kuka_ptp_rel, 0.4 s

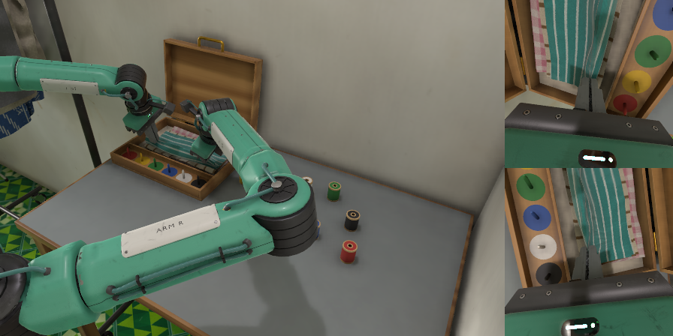R joints 109 57 -109 101 -77 56 -41, 655 -273 54, 33 36 -87, 94 -20 27, 2. L joints 106 0 -105 69 -86 76 -33, 694 -90 53, 28 2 -96, -94 20 -27, 2. Torso joints 456. Base. Camera -118 -672 676, 75 26 -61, 33 -95 0

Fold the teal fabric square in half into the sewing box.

R: PTP_REL {A1 0.27, A2 0.47, A3 -0.08, A4 0.96, A5 -0.64, A6 -0.10, A7 0.61}
R: GRIP(2.3)
L: PTP_REL {A1 0.41, A2 0.37, A3 -0.16, A4 1.39, A5 -0.37, A6 -0.07, A7 1.02}
L: GRIP(1.3)
